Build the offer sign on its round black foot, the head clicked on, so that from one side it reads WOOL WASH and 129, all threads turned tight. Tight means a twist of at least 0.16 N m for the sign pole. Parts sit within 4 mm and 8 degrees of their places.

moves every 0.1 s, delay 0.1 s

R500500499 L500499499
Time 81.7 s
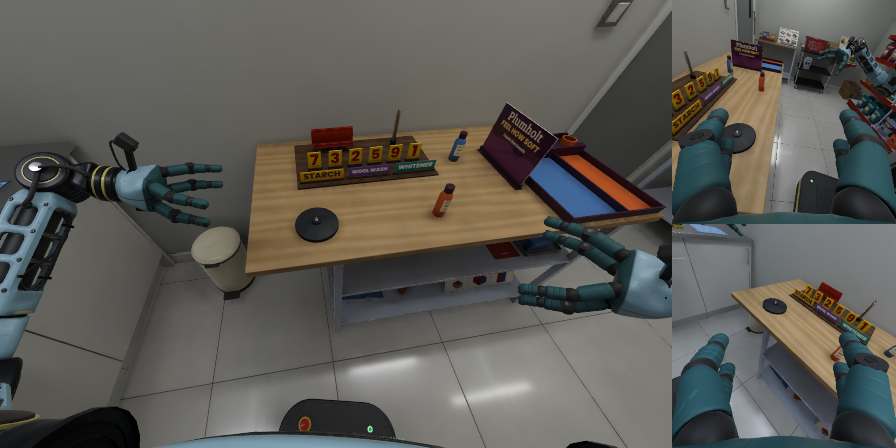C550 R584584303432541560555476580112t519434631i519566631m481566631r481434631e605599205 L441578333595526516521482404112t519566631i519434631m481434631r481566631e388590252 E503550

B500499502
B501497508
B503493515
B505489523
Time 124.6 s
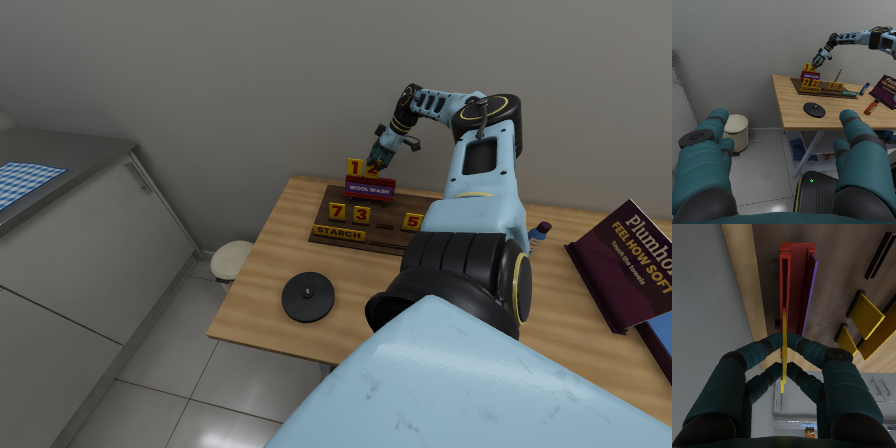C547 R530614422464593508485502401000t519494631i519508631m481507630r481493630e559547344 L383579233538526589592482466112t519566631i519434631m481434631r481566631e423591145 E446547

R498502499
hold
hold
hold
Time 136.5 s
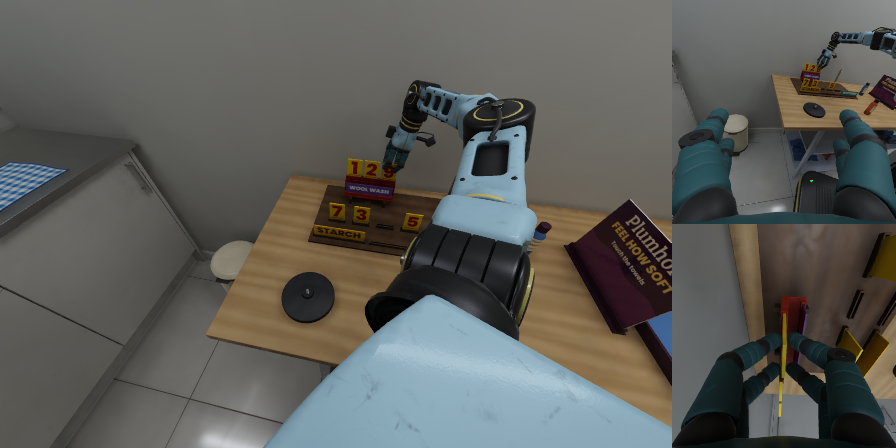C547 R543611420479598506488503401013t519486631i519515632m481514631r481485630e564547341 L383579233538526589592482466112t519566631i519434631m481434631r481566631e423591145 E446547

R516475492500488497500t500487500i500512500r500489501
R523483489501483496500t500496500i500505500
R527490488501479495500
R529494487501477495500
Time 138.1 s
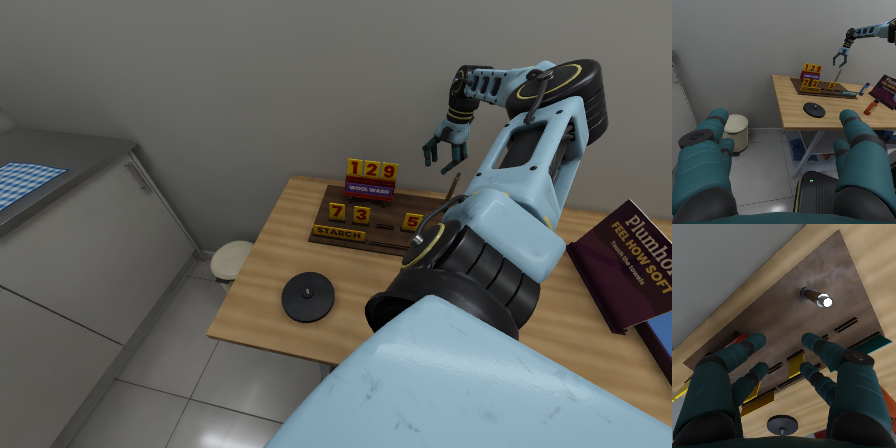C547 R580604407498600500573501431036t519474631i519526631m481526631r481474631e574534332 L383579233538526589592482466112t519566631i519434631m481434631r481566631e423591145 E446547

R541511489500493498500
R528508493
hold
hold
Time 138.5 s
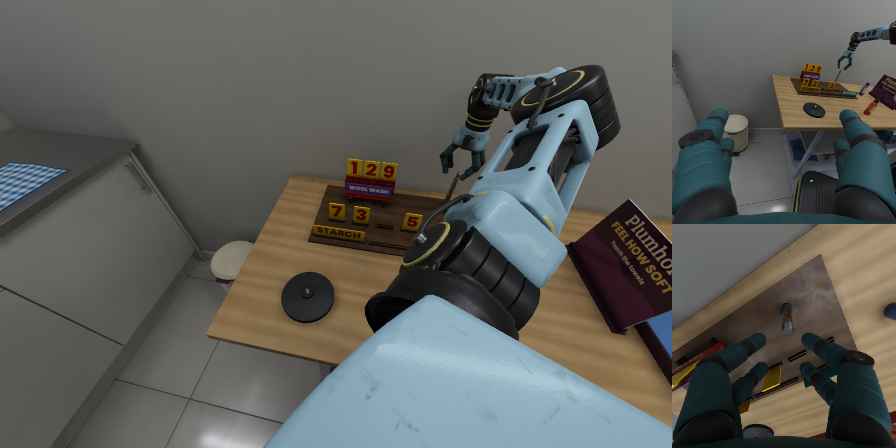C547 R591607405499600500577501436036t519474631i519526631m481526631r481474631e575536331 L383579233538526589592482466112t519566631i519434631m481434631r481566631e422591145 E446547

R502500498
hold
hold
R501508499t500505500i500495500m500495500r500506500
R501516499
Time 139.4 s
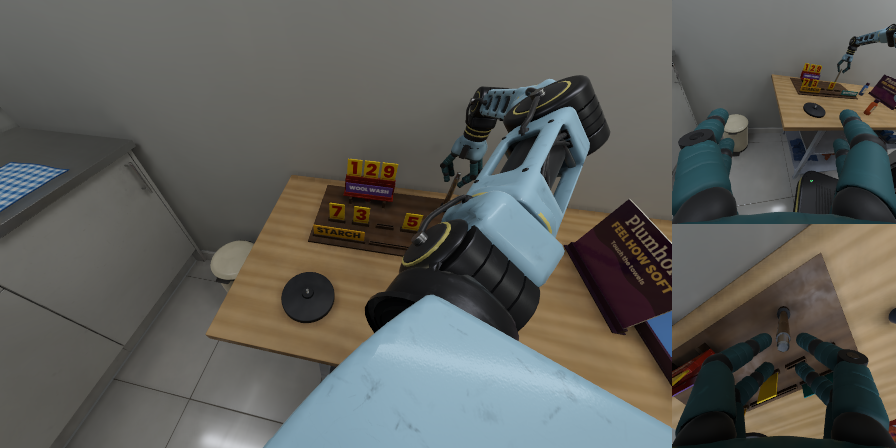C547 R591615405500600500577500436021t519482631i519519631m481519631r481482631e575540333 L383579233538526589592482466112t519566631i519434631m481434631r481566631e422591145 E446547

R500515498t500505500i500495500m500495500r500506500
Rt500505500i500495500m500495500r500506500
Rt500505500i500495500
Rt500499500i500499500m500495500
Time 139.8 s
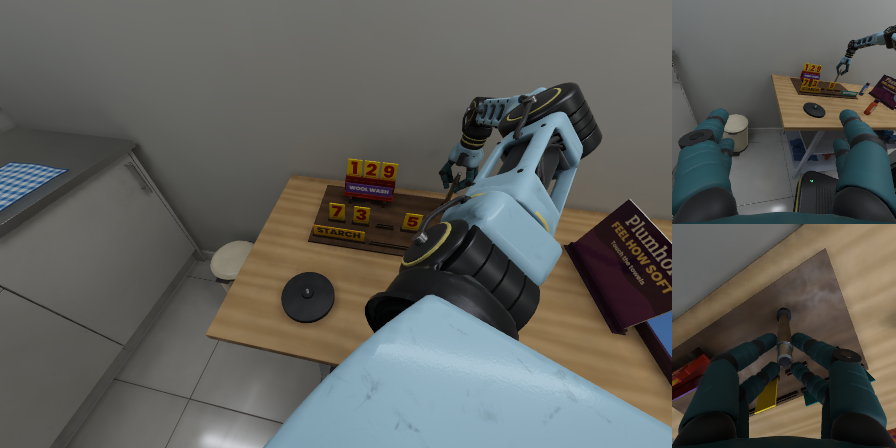C547 R591619404500600500577500436013t519486631i519515632m481514631r481489631e575541333 L383579233538526589592482466112t519566631i519434631m481434631r481566631e422591145 E446547

R501500499t500503499i500494498m500497499r500504498
Rt500508497i500487495m500490496r500511495
Rt500513494i500481491m500485492r500517491
Rt500513494i500480491m500485493r500515492
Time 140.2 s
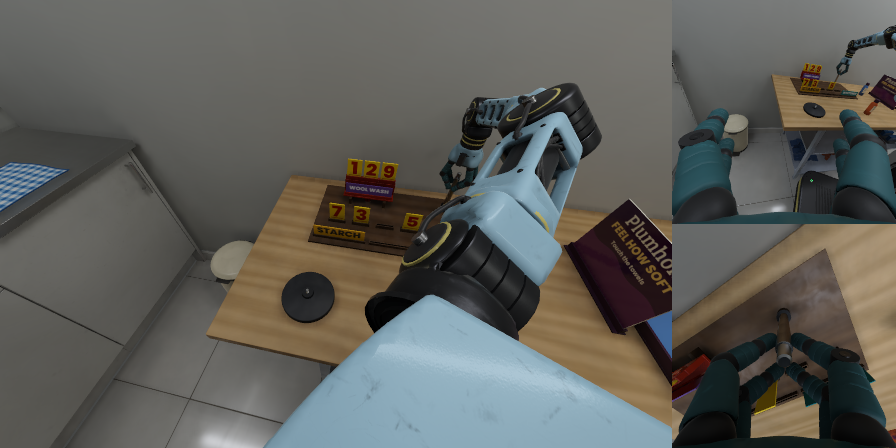C547 R591619405500600500577500436011t519487631i519514631m481508629r481496629e575541333 L383579233538526589592482466112t519566631i519434631m481434631r481566631e422591145 E446547

Rt500513494r500513493
Rt500513495i500480491
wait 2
R500488499
R499477498500497500500
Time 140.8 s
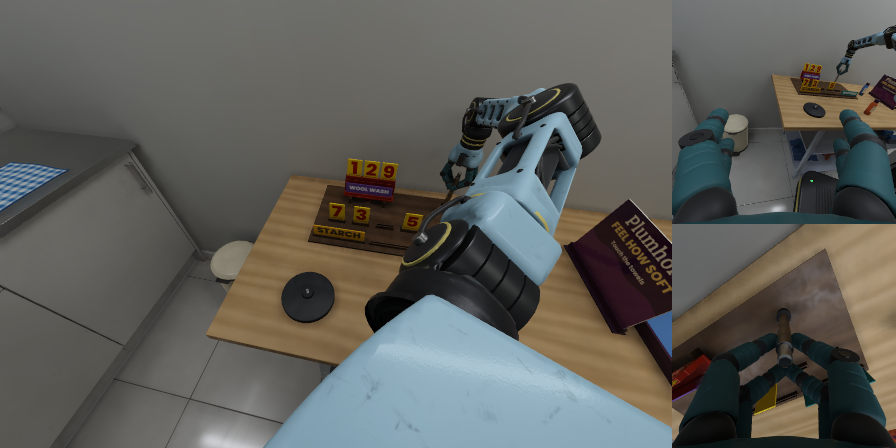C547 R591619405500600500577500436010t519488631i519514631m481507629r481496628e575541333 L383579233538526589592482466112t519566631i519434631m481434631r481566631e422591145 E446547

R494468496500487500500
R488465493500475500500
R482462491501463500500
R477459489500453500500
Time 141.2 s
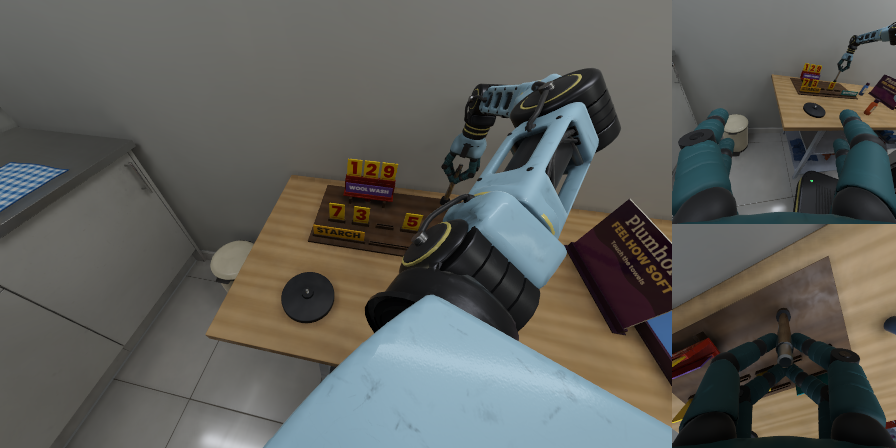C547 R588609403500600500589500454010t519488631i519514631m481507629r481496628e576534330 L383579233538526589592482466112t519566631i519434631m481434631r481566631e422591145 E446547

R474457488500448501500
R473456487500445501500
R472456487500444501500
R470457486500443500500
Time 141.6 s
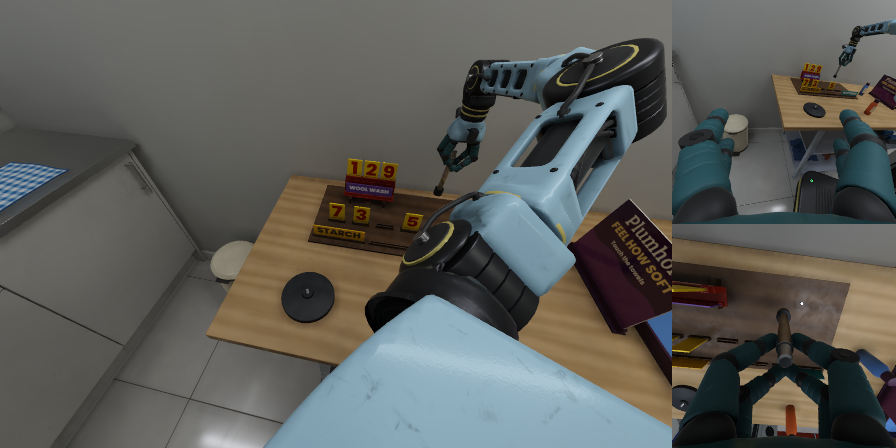C547 R580595400500600501599500510010t519488631i519514631m481507629r481496628e579527324 L383579233538526589592482466112t519566631i519434631m481434631r481566631e422591145 E446547

R466459485499443500500
R459462482499444500500
R450468479499447500500e505492486
R442475475499452501500
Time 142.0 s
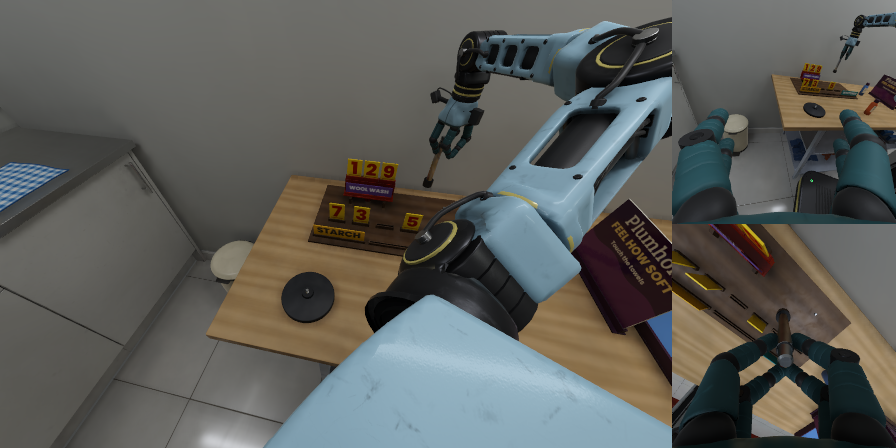C547 R568583395501600501576499565010t519488631i519514631m481507629r481496628e580522319 L383579233538526589592482466112t519566631i519434631m481434631r481566631e422591145 E446547

R436483473499458501500
R434489472500463501500
R432494471500467501500
R431496471499469501500
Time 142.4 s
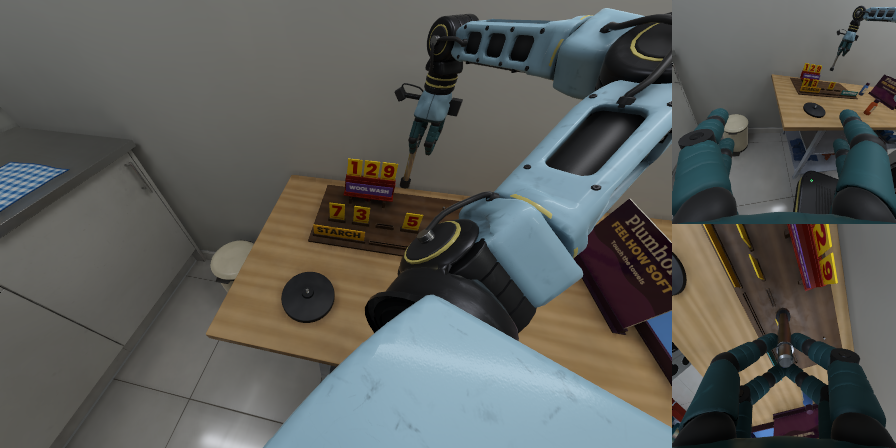C547 R548579386501600501541499591010t519488631i519514631m481507629r481496628e581521317 L383579233538526589592482466112t519566631i519434631m481434631r481566631e422591145 E446547

R431496470499470501500
R431497470499470501500
R431497471499470501500
R431497471499469501500
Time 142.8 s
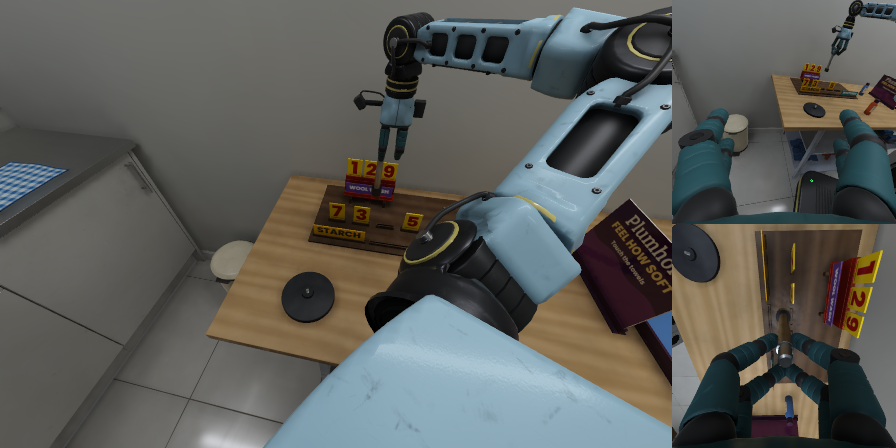C547 R526578377501600501509499600010t519488631i519514631m481507629r481496628e578522321 L383579233538526589592482466112t519566631i519434631m481434631r481566631e422591145 E446547

R430497471499469501500
R430497471499470502500e475514532
R431497471499470502500e469509531
R432497471499470502500e463498527
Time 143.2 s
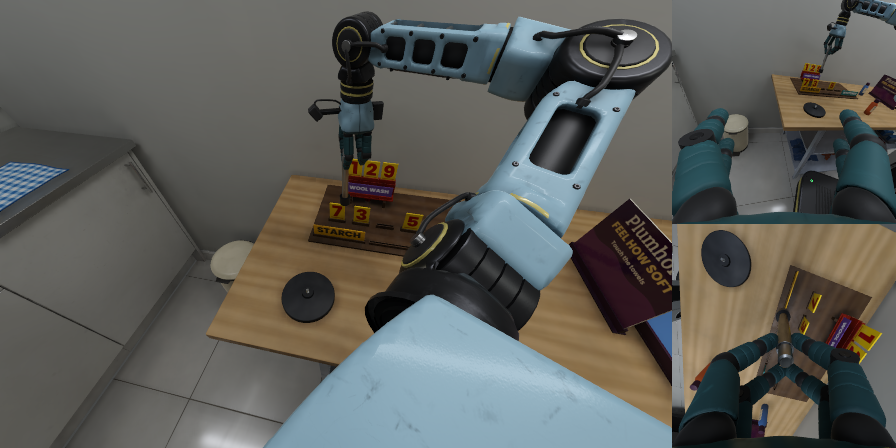C547 R504577368502600501476500597010t519488631i519514631m481507629r481496628e571525330 L383579233538526589592482466112t519566631i519434631m481434631r481566631e423591145 E446547

R432497471499470502500e456485520
R431497471499470502500e450476514
R430497471499470502500
R429497470499470502500
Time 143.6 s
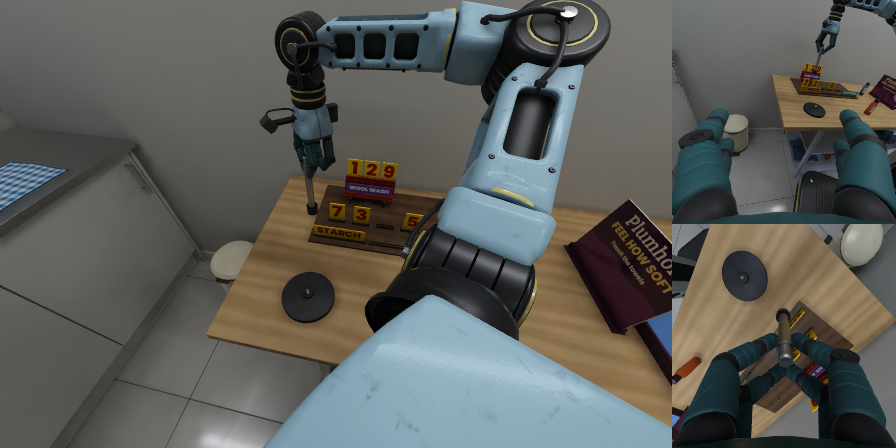C547 R483576359502600501446500584010t519488631i519514631m481507629r481496628e555518335 L383579233538526589592482466112t519566631i519434631m481434631r481566631e423591145 E446547

R429498470499470502500
R430498470499470502500e439488504
R433498471499471502500e442501507
R440499474499474502500e448511510
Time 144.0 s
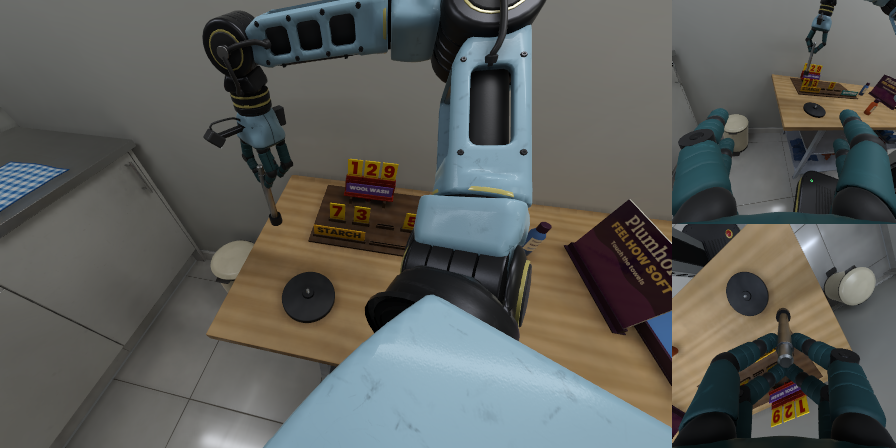C547 R462575350502600502422501562010t519488631i519514631m481507629r481496628e536513336 L383579233538526589592482466112t519566631i519434631m481434631r481566631e423591145 E446547

R458499481498482502500e464513509
R477500490
R491500496499496502500
hold
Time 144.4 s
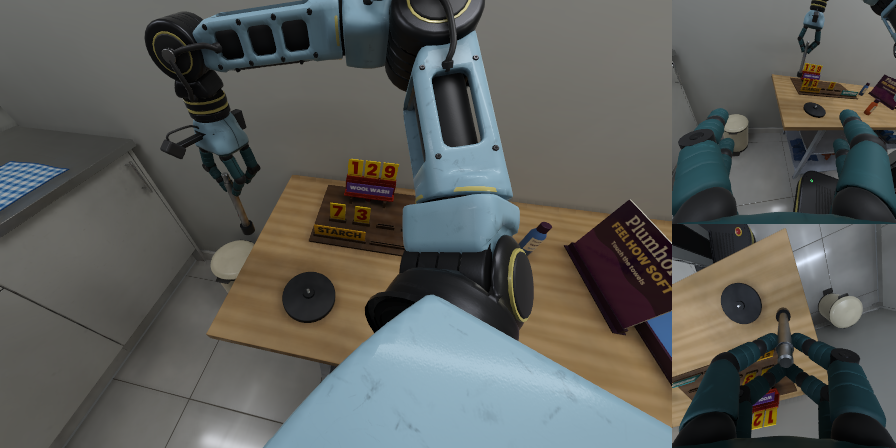C547 R451575345501600500413501549010t519488631i519514631m481507629r481496628e527515337 L383579233538526589592482466112t519566631i519434631m481434631r481566631e423591145 E446547

hold
hold
hold
hold
R502499500
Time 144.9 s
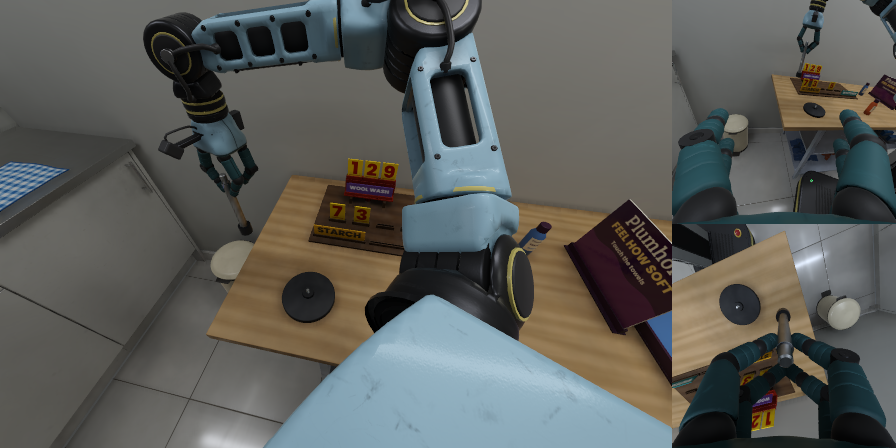C547 R451575345500600500413500549010t519488631i519514631m481507629r481496628e527516338 L383579233538526589592482466112t519566631i519434631m481434631r481566631e423591145 E446547

R502499501
hold
R502500501
hold
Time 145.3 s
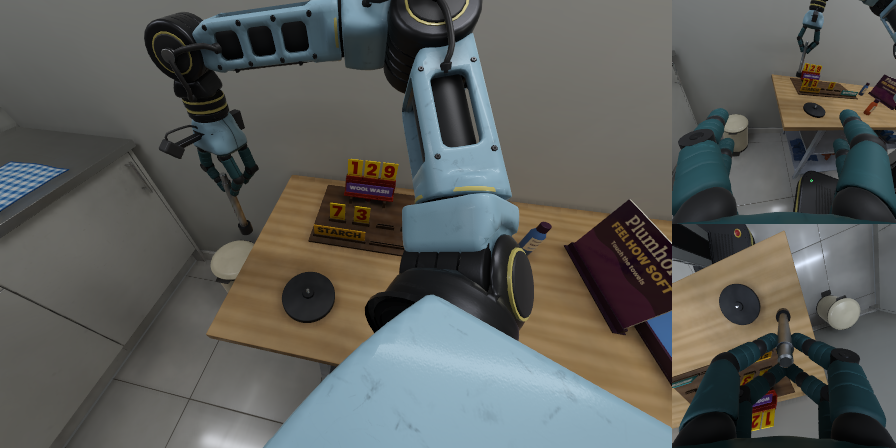C547 R451575345500600500413500549010t519488631i519514631m481507629r481496628e527516338 L383579233538526589592482466112t519566631i519434631m481434631r481566631e423591145 E446547

hold
hold
B500500499
B497503491
B492508476
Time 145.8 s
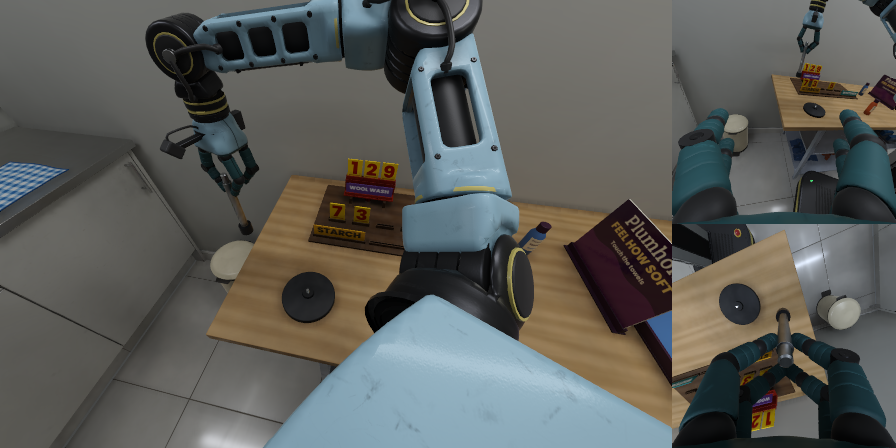C547 R451575345500600500413500549010t519488631i519514631m481507629r481496628e528516337 L383579233538526589592481466112t519566631i519434631m481434631r481566631e423591144 E446547

B486514459
B482519445
B479522437
B479522434
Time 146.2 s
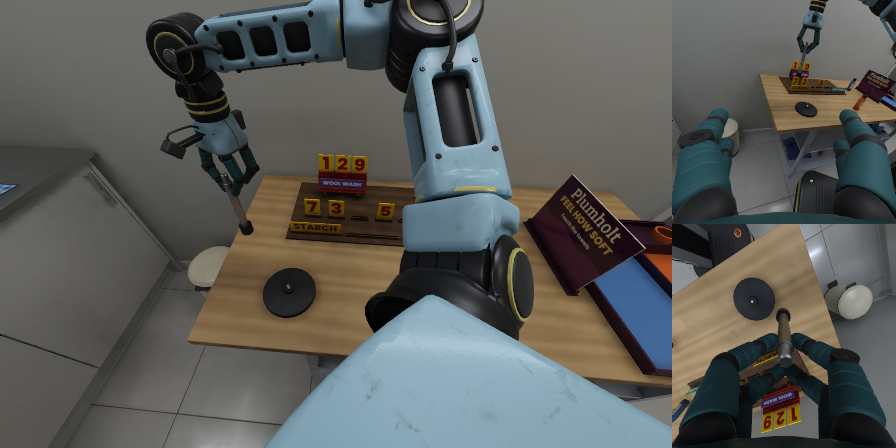C547 R451575345500600500413500549010t519488631i519514631m481507629r481496628e528516337 L384579233538526589592482466112t519566631i519434631m481434631r481566631e423591144 E446547

B480521436
B482519443
B485516454
B490510470
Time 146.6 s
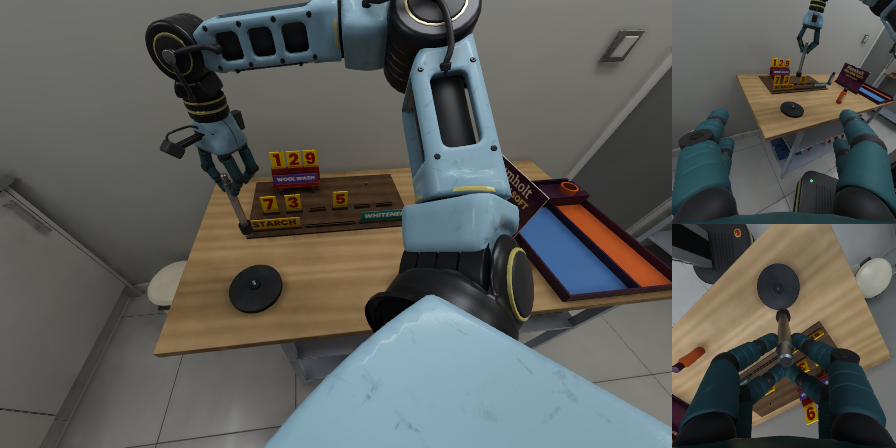C547 R451575345500600500413500549010t519488631i519514631m481507629r481496628e527516338 L383579233538526589592482466112t519566631i519434631m481434631r481566631e423591145 E446547

B496504487
Rt500512495i500479490
hold
hold
